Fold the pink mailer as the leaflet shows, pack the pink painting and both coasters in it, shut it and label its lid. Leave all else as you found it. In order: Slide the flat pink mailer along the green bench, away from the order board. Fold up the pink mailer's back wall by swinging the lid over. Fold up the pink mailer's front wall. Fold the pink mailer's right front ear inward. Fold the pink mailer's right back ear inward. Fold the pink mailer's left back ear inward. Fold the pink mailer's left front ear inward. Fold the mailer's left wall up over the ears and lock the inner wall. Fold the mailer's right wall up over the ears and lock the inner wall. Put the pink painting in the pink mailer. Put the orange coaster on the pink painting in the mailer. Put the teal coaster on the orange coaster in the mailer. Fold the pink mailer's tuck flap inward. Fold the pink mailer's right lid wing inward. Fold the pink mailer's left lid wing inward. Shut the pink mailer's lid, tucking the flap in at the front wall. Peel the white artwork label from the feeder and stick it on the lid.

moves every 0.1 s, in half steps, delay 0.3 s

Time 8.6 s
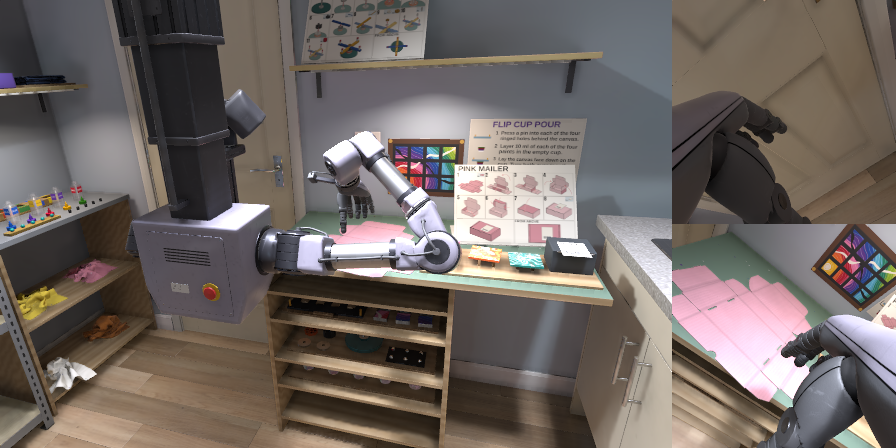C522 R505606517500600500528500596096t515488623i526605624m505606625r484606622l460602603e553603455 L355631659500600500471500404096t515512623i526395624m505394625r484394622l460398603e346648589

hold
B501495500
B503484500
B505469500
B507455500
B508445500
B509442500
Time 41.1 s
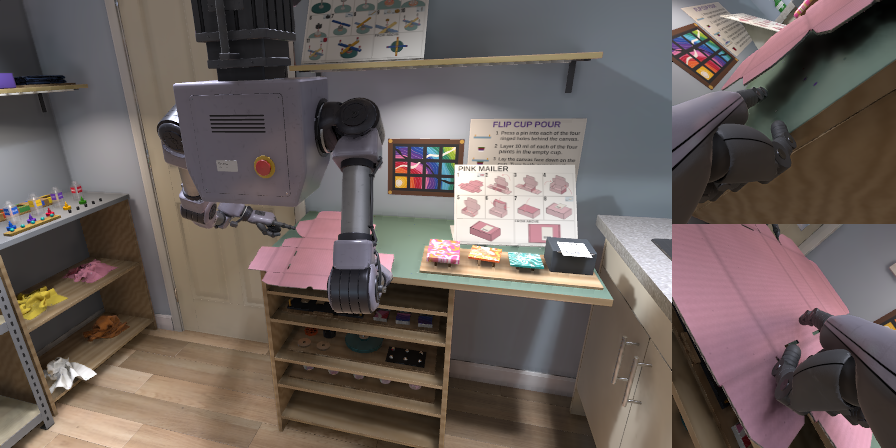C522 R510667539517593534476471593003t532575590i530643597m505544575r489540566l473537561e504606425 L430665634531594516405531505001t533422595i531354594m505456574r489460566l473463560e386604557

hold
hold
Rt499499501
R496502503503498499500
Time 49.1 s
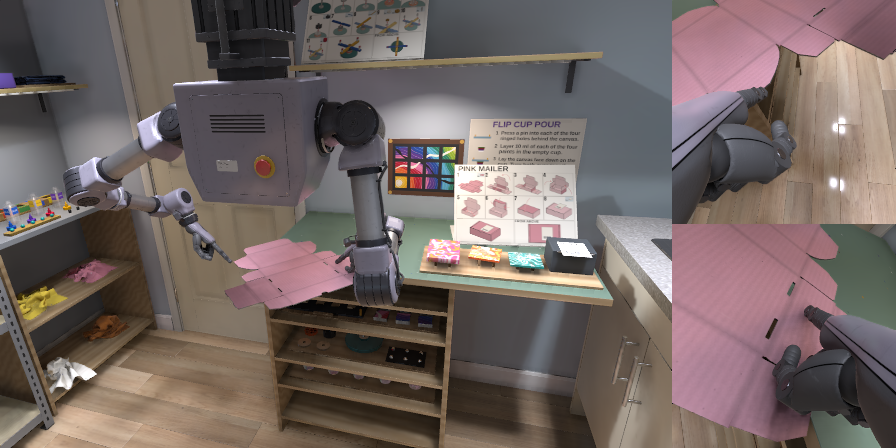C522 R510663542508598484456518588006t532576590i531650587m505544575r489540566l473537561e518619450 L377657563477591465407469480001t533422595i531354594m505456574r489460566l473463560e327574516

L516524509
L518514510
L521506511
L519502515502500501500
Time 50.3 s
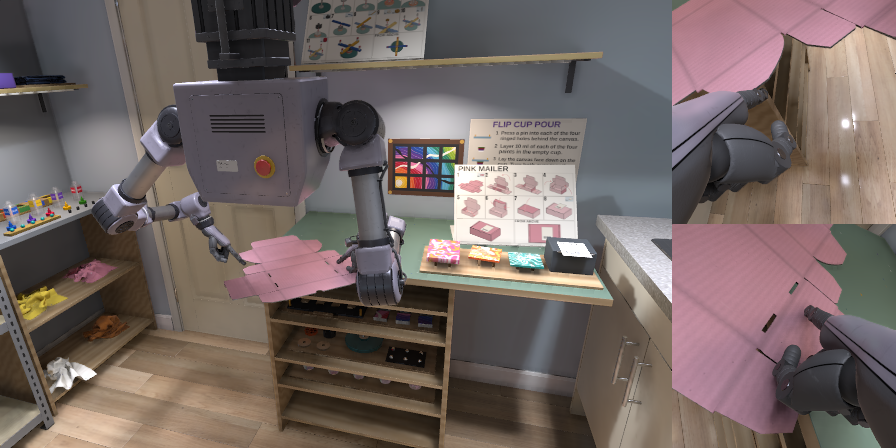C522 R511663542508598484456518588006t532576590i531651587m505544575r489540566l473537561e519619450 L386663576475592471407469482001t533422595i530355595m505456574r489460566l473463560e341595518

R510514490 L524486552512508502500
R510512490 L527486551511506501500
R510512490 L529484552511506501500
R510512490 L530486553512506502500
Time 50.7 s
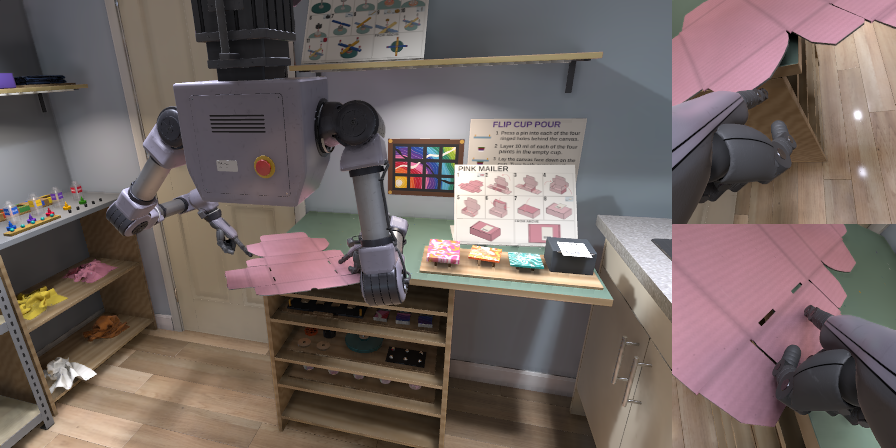C522 R513663542508598484456518588006t532576590i531651587m505544575r489540566l473537561e522618450 L390660587472594480406469484001t533422595i530355595m505456574r489460566l473463560e347599524

R510512490 L531492551512508502500
R510512490 L532496549511508501500
R510514490 L534498546509508500500
R509514491 L531498544506510501500
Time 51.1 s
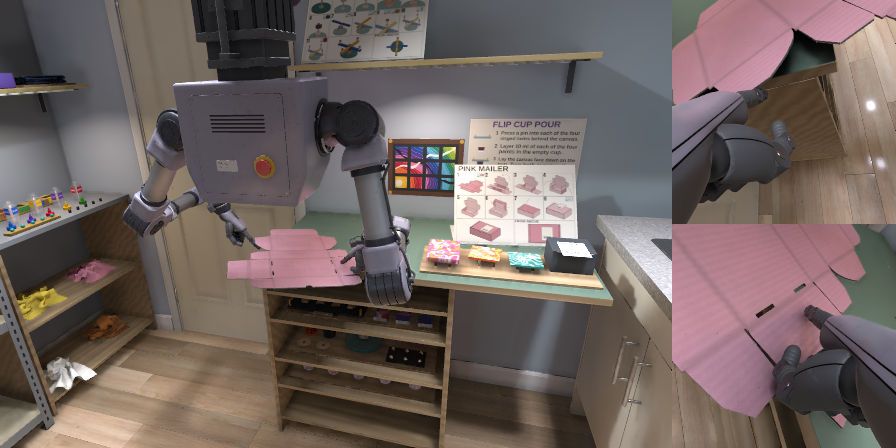C522 R514663541508598484456518588007t532576590i531651587m505544575r489540566l473537561e524618449 L396657599470595490406469486001t533422595i531355595m505456574r489460566l473463560e355603531

R509512491 L528498540504510500500
R507512490 L522500530503508499500
hold
L502500501
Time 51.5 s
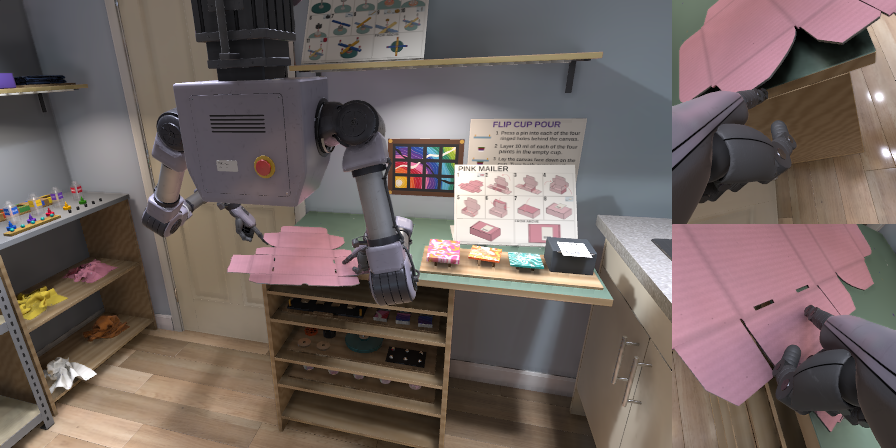C522 R516663541508598484456518588007t532576590i531651587m505544575r489540566l473537561e527617449 L403657610469595497405469491001t533422595i531355595m505456574r489460566l473463560e364606539

hold
Li501496495
hold
Li501497495
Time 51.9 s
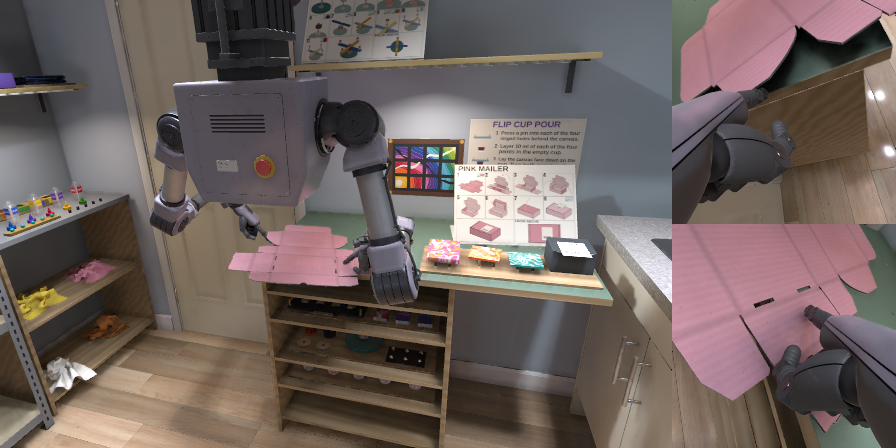C522 R516663541508598484456518588007t532576590i531651587m505544575r489540566l473537561e528617449 L405657613469595498405469493001t533422595i531355595m505456574r489460566l473463560e369607542

Li500498496
Li500501500
Li499506507
Li499507509
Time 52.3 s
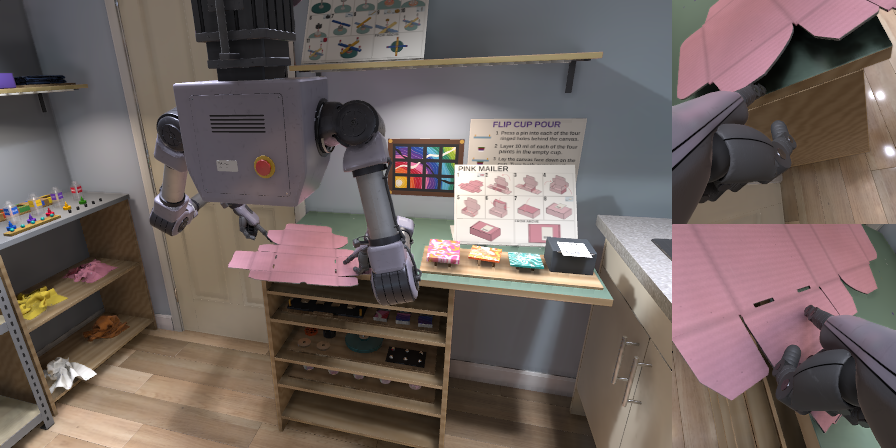C522 R516663541508598484456518588007t532576590i531651587m505544575r489540566l473537561e528617449 L405657613469595498405469493002t533422595i531352591m505456574r489460566l473463560e368607542

R505512491 L509500505500502500500i500504506
R510512490 L520500513503506499500i500504505
R517512489 L535500524503508499500i500502503
R521512486 L545500531503512499500i500499499
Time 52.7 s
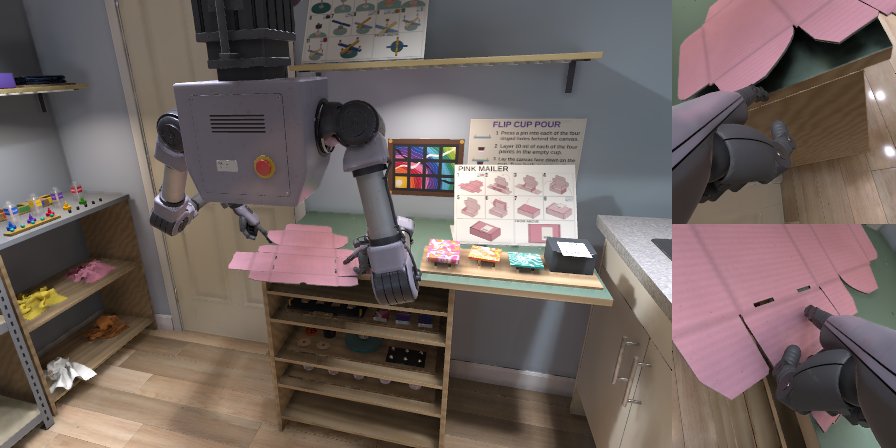C522 R516663541508598484456518588007t532576590i531651587m505544575r489540566l473537561e528617449 L405657613469595498405469493000t533422595i530359599m505456574r489460566l473463560e368607542

R526512487 L551500537503514499500i501494494
R526512485 L555500537503514499500i501494493
R527512483 L558500536501514498500i501495494
R527512483 L560500537502514496500i501497495
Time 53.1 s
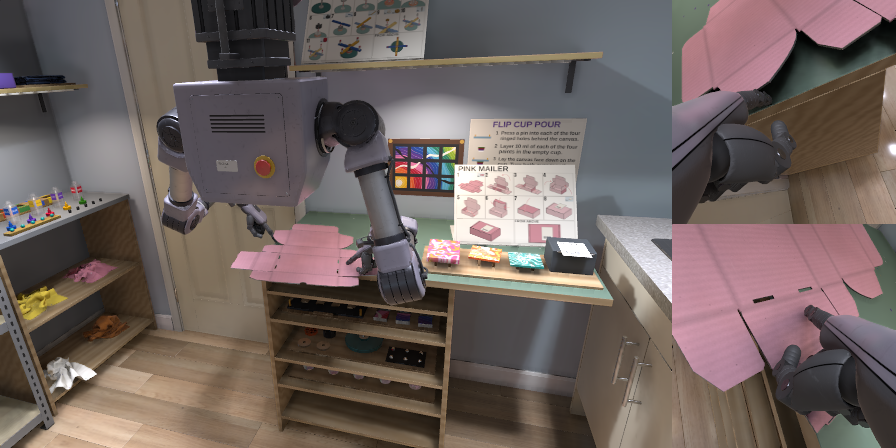C522 R519663540508598484456518588006t532576590i531651587m505544575r489540566l473537561e531616448 L413657619470595502405470500000t533422595i530360601m505456574r489460566l473463560e376608546

R526512485 L559500534504514497500i501497495
R526512485 L560500533504514497500
R526512485 L561500531503514499500i500501500
R526512485491500495500 L559500530503514499500i500504505
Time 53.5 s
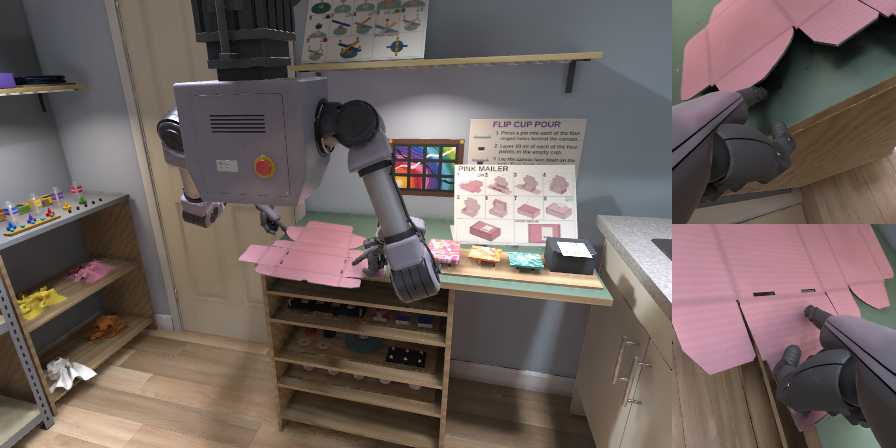C522 R524663538508598484455518588007t532576590i531651587m505544575r489540566l473537561e538613446 L425657627472596507405471509001t533422595i531355595m505456574r489460566l473463560e388606554

R524512486 L550500525503512499500i499505507
R518512487 L538500518501510498500
R513512489 L526500512501506498500i500504505
L511500504i500500501
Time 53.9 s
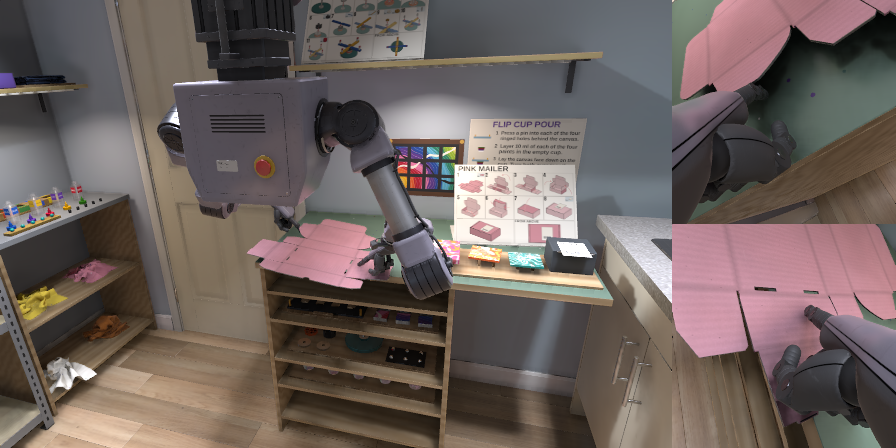C522 R529663536508598484455518588007t532576590i531651587m505544575r489540566l473537561e544610444 L438657634474596511406472518000t533422595i530357596m505456574r489460566l473463560e400603562

L503502499i501496496
Li501494493
R504512493 Li501496495
Li501496495
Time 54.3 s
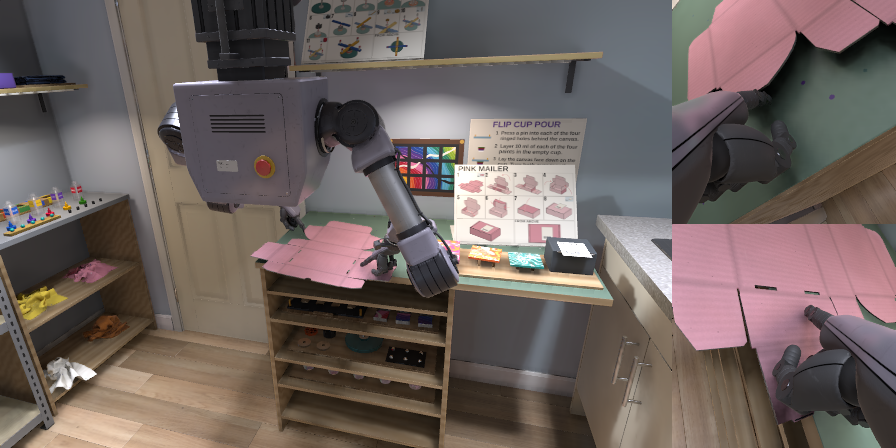C522 R531663535508598484455518588007t532576590i531651587m505544575r489540566l473537561e547608444 L442657636474596513406472522000t533422595i530360601m505456574r489460566l473463560e405600565

Li501496495
L501502498
L502502496i501497495
Li501497495
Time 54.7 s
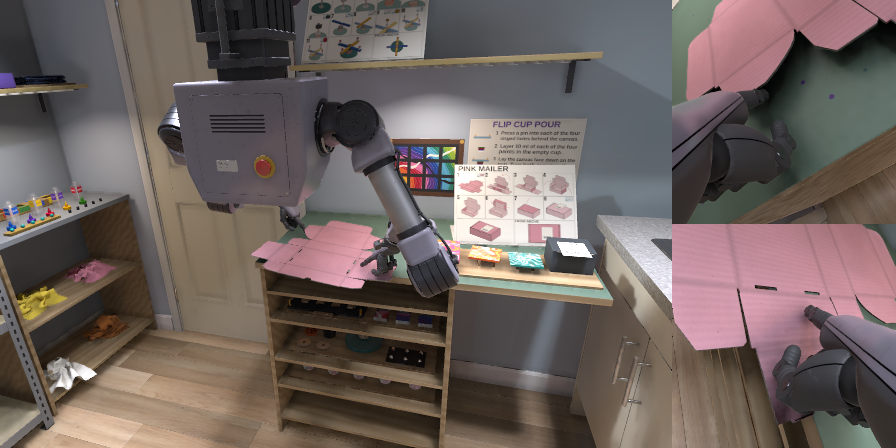C522 R531663535508598484455518588007t532576590i531651587m505544575r489540566l473537561e547608444 L442657636474596513406472521001t533422595i530356596m505456574r489460566l473463560e405600565

hold
hold
L503506499499502490500
L504514500495502479500
L503518499494502474500
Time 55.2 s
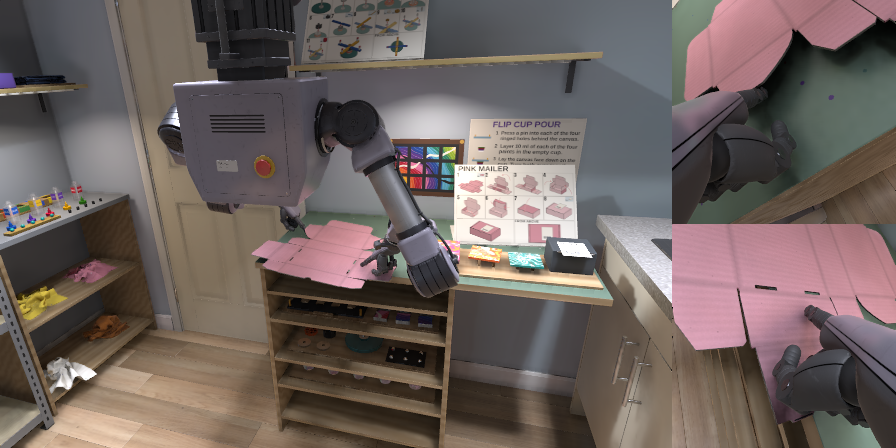C522 R531663535508598484455518588007t532576590i531651587m505544575r489540566l473537561e547608444 L442658636474596513406472521001t533422595i531354594m505456574r489460566l473463560e405600565

R504510493 L505518498496502475500
R502492492 L505520498495502477500
R498472495 L505518498495504477500
R476466498491506500500i499491511 L502510501497502485500i501496495
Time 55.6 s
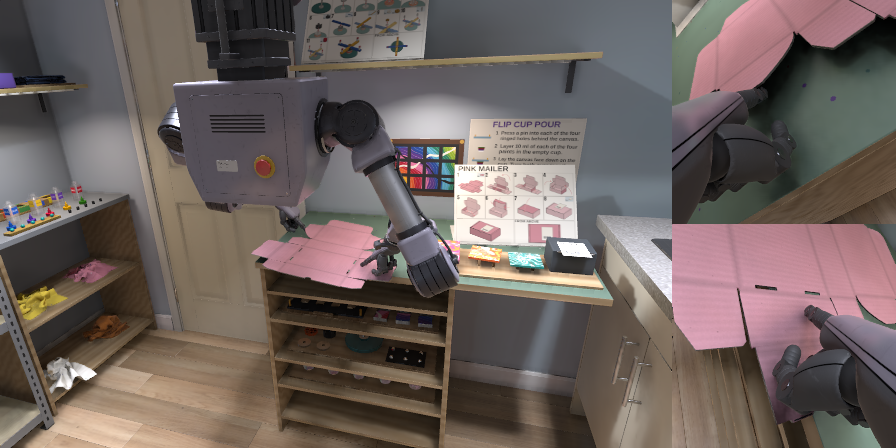C522 R531663535508598484455518588006t532576590i531651587m505544575r489540566l473537561e547608444 L444660636486599510404484523001t533422595i531354594m505456574r489460566l473463560e403599566

R450472504492512507500i499494507
R423478508491518513500i500499501
R410486510491520516500i500502498 L500500500i500503504
R410492510494520515500i501503496 Li499506508
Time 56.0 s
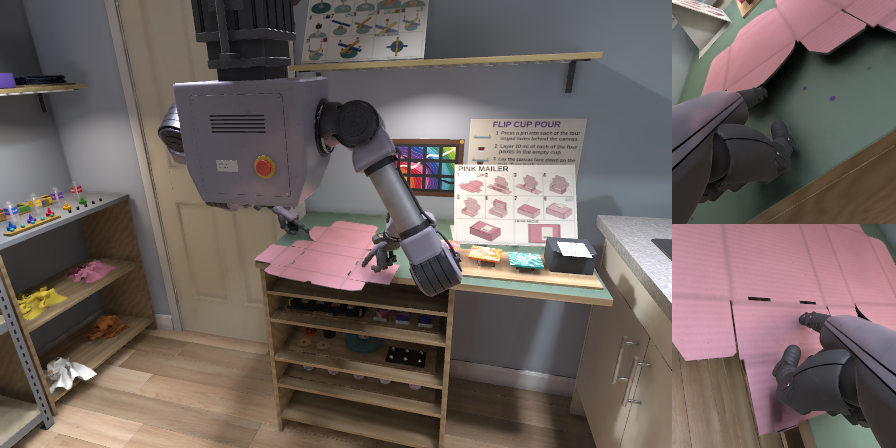C522 R529659535508598481457521588002t532576590i530642599m505544575r489540566l473537561e548608445 L445663635502600507403500525002t533422595i531353593m505456574r489460566l473463560e402597568

R423498508495518513500 Li499506508
R452514504495512509500
R482532499 Li500501501
R498536495 Li500499499
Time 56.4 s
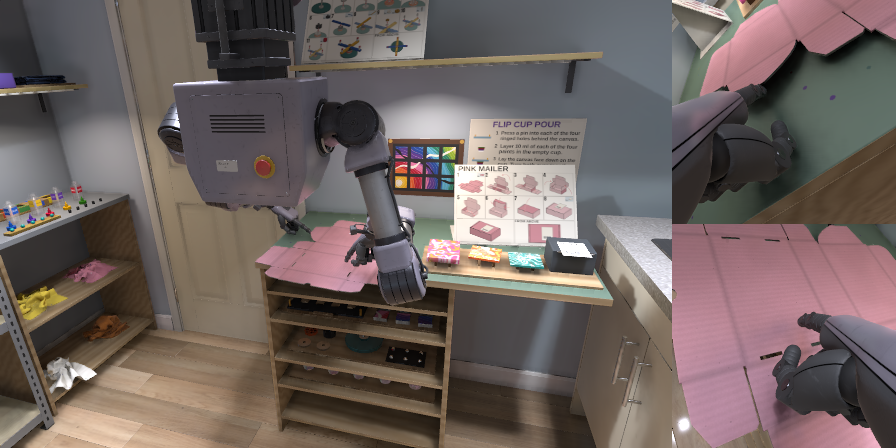C522 R511655536495597475468522592002t532576590i530642599m505544575r489540566l473537561e528617448 L445663635501600507403500525001t533422595i531355594m505456574r489460566l473463560e402597568

R502530492
R502526492
R503528490i500497503 L501502498499500497500
R502524492i499493508 L507504495501498485500
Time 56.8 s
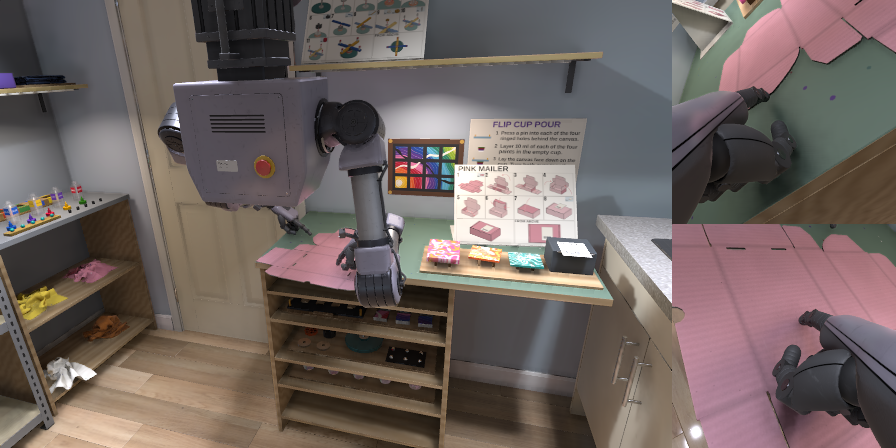C522 R504660536490596474472523593003t532576590i530643597m505544575r489540566l473537561e518618448 L445663635502600507403500525000t533422595i530357598m505456574r489460566l473463560e402597568

Ri499493509 L515504490502496471500
Ri499493509 L520506484501494469500
L526506485502494471500
Ri499493509 L536506483504496477500
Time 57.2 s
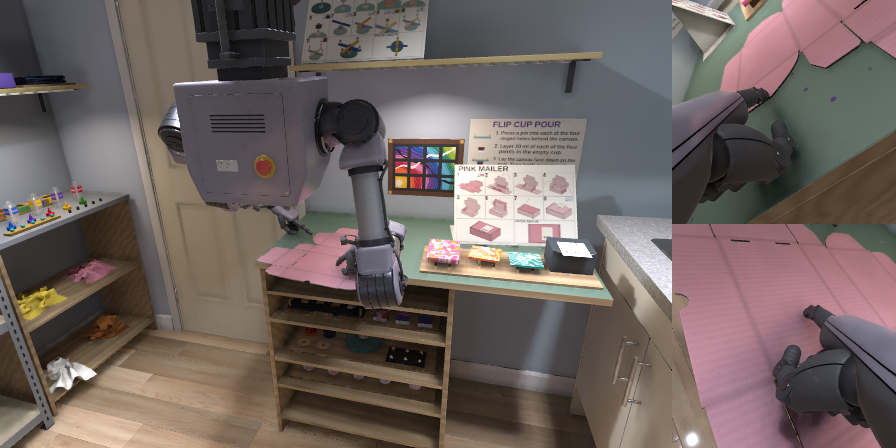C522 R505663536489597477471519594006t532576590i531649589m505544575r489540566l473537561e519617445 L446664635506600507403504525000t533422595i530356597m505456574r489460566l473463560e402597568

L545504481503498481500
Ri499494509 L551502478502498488500
L553502479501500489500
Ri499493510 L533502486501500494500
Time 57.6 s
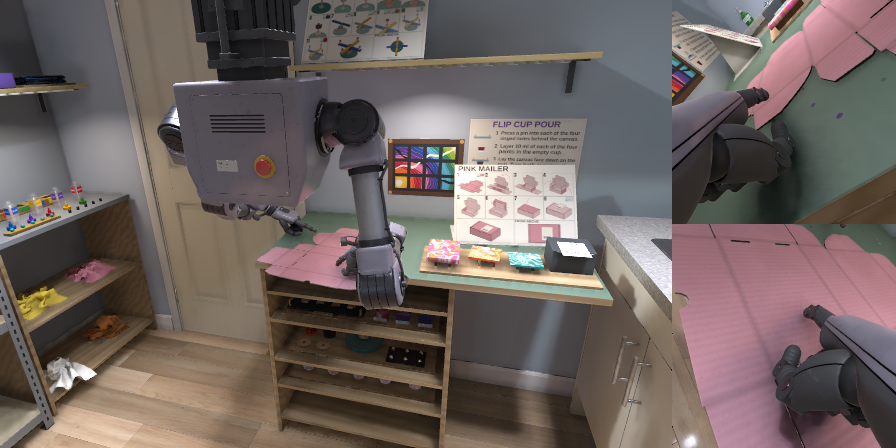C522 R505664536488597478471518594006t532576590i531649589m505544575r489540566l473537561e519617444 L453665632526596509405524521000t533422595i530356597m505456574r489460566l473463560e401601563

R502510496i499492511 L511500497
hold
hold
Ri499492511
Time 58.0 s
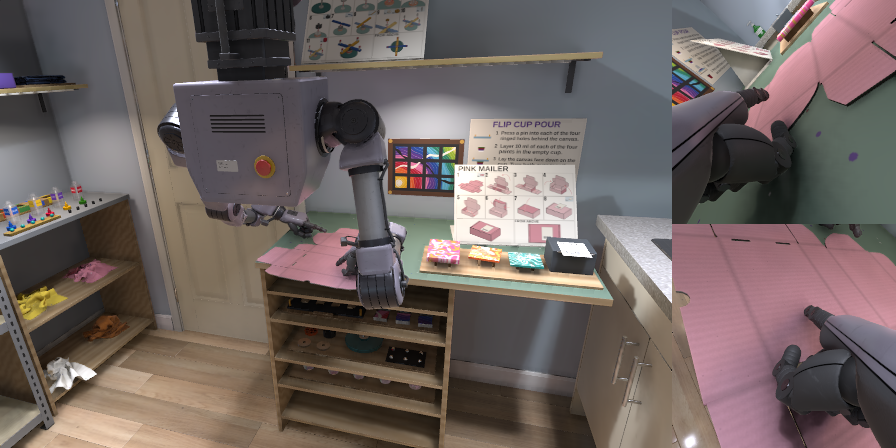C522 R505664535488597478471518594006t532576590i531650587m505544575r489540566l473537561e519617444 L463665628534594511407531521000t533422595i530356597m505456574r489460566l473463560e405605560

hold
hold
L497500501
Ri499491511
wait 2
Ri499491511 L500500500
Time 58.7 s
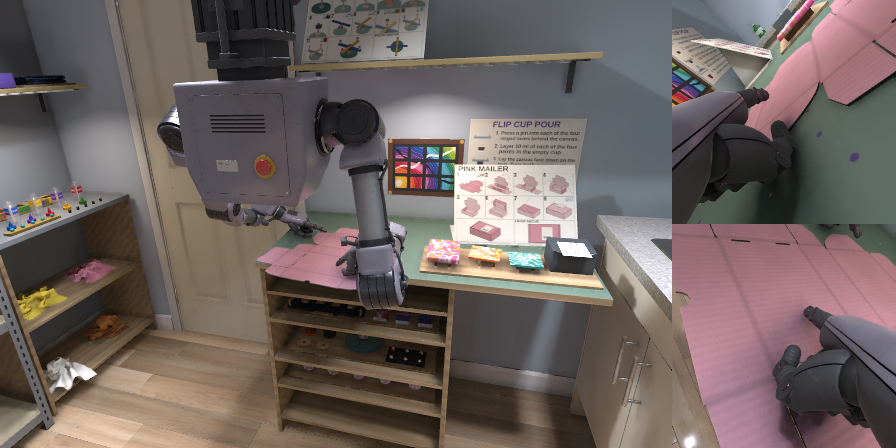C522 R505664536488597478471518594006t532576590i531650588m505544575r489540566l473537561e519617444 L463665628533594511407531521000t533422595i530356597m505456574r489460566l473463560e405605560

L502494501501502507500
L504486502502504522500
L504480502502506533500
L503478504501506535500
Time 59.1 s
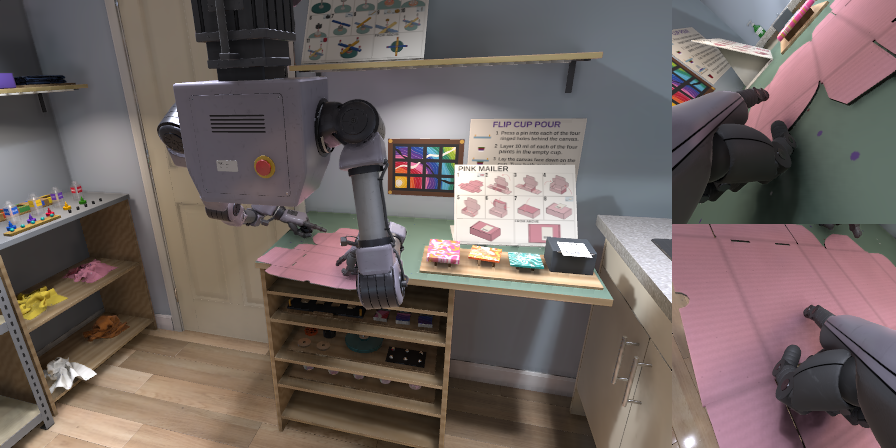C522 R505664536488597478471518594006t532576590i531649588m505544575r489540566l473537561e519617444 L462665628533594511407530521000t533422595i530356597m505456574r489460566l473463560e405604560

L503478504501506535500
L503478504502506538500
L504482502503506536500
L504482502501506535500
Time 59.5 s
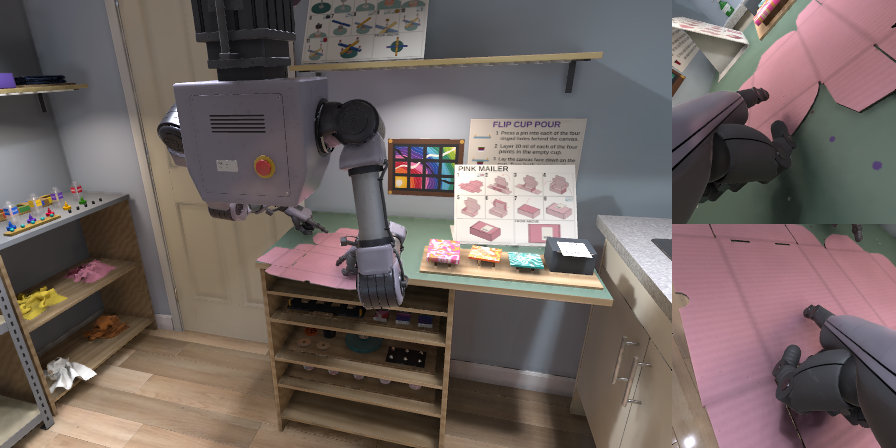C522 R505664536488597478471518594006t532576590i531649588m505544575r489540566l473537561e519617444 L462661629511599512404508525000t533422595i530356597m505456574r489460566l473463560e407604560

L502488501500504530500
L502500501501502519500
Ri499492510 L500514500501502510500
L500524500500502504500
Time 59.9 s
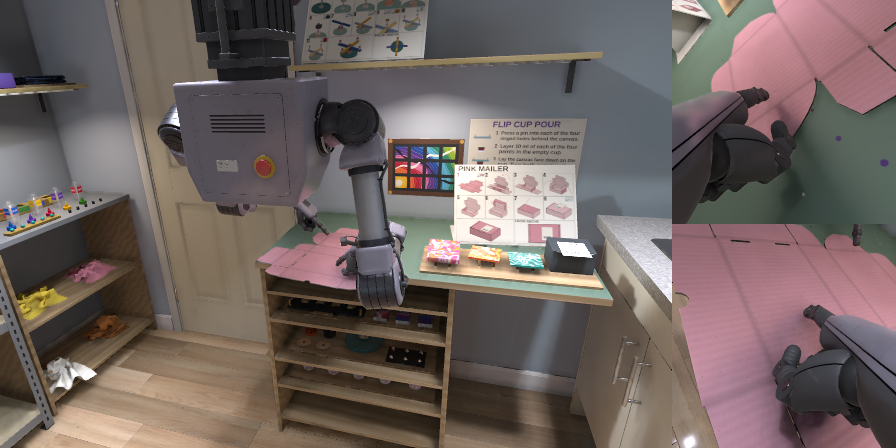C522 R505664536488597478471518594006t532576590i531649589m505544575r489540566l473537561e519617444 L462657630486598513406482529000t533422595i530356597m505456574r489460566l473463560e413602562

L493520496499498502500
Ri499493510 L484510491500492500500i500500499
Ri499493509 L472506485500488500500i500499499
L465506481502488501500
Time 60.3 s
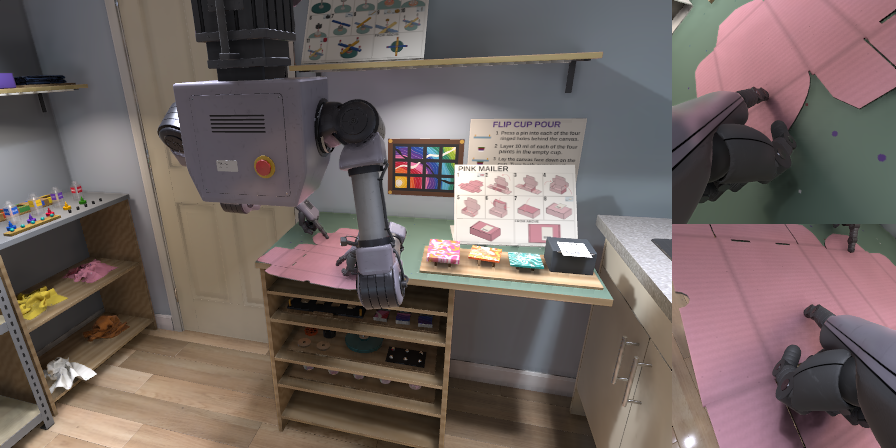C522 R505664536488597478471518594006t532576590i531649588m505544575r489540566l473537561e519617444 L462660630479597514408476530001t533422595i530356596m505456574r489460566l473463560e416600564

Ri499491511 L467504482502488501500i500503503
Ri499492510 L473502483499490502500i500501501
Ri499493510 L480502487499492502500i500502502
Ri499494509 Li499506507
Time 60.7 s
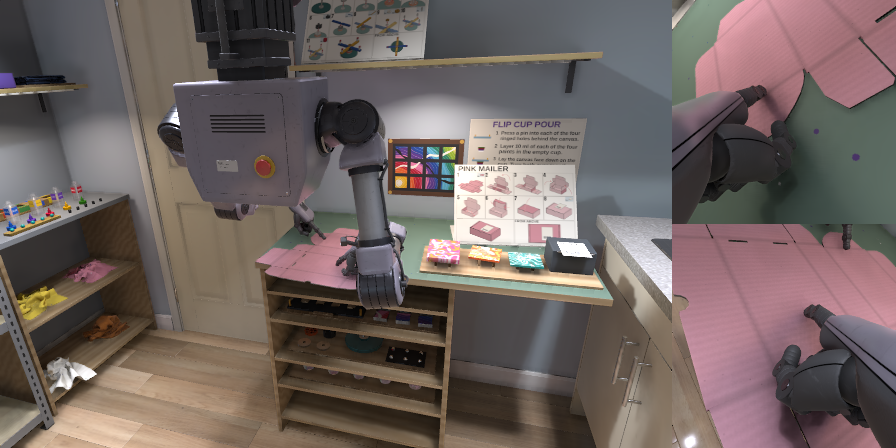C522 R505664536488597478471518594006t532576590i531649588m505544575r489540566l473537561e519617444 L456660627479597513405476522002t533422595i531353592m505456574r489460566l473463560e412604560

Li499509510
Ri499491511 Li499509511
Ri499492511 Li499508509
Ri499491511 Li499508509 B500503500
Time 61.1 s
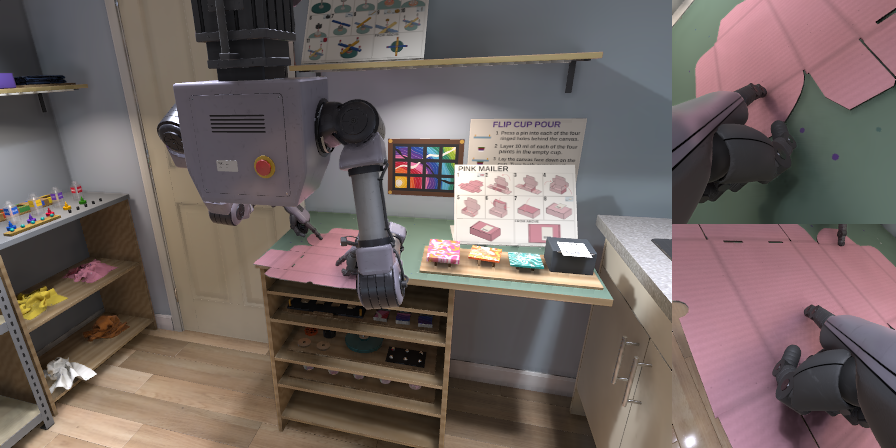C522 R505664536489597478471518594006t532576590i531650587m505544575r489540566l473537561e519617444 L453660625478597511404477517001t533422595i531354594m505456574r489460566l473463560e409607556

B502513500
B504527500
Li499506506 B506541500
Ri499493509 Li500504504 B507551500
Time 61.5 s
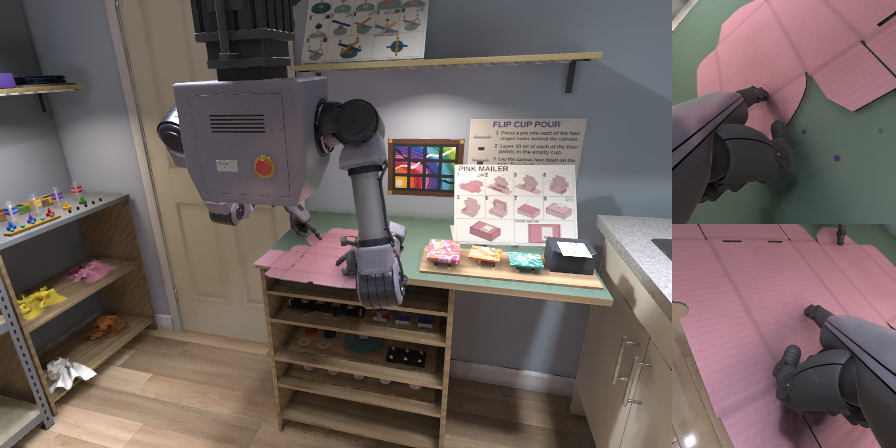C522 R504664536489597478471518594006t532576590i531650588m505544575r489540566l473537561e519617445 L453660625479597511404478518000t533422595i530357597m505456574r489460566l473463560e408607556

Ri499494509 Li500503503 B509559500
Ri499495508 B509562500
B509559499
Ri499492511 B508555499
